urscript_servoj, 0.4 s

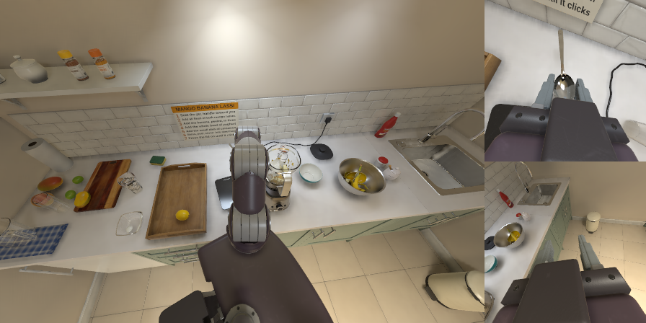R joints 27 -7 34 120 -46 -34 27, 489 -307 1385, 88 0 -47, 0 -100 0, 51. L joints 62 47 52 61 27 -26 -12, 276 687 1055, 14 68 -72, 98 -20 1, 41. Torso joints 989. Base. Head 62 52. Camera -24 68 1858, 29 55 -79, 88 -47 0
servoj([0.4784, -0.1233, 0.5868, 2.0920, -0.8076, -0.6012, 0.4747]) # right
rq_move(118) # right
servoj([1.0817, 0.8280, 0.9076, 1.0629, 0.4686, -0.4490, -0.2108]) # left
rq_move(144) # left
set_torso([0.989])
set_base([0.000, 0.000, 0.0000])
set_head([1.0852, 0.9038])

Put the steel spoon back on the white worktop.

servoj([0.4792, -0.1217, 0.5888, 2.0903, -0.8053, -0.6024, 0.4716]) # right
servoj([1.0855, 1.1839, 0.7859, 0.8140, 0.4700, -0.4424, -0.2163]) # left
rq_move(159) # left
set_head([1.0840, 0.9040])
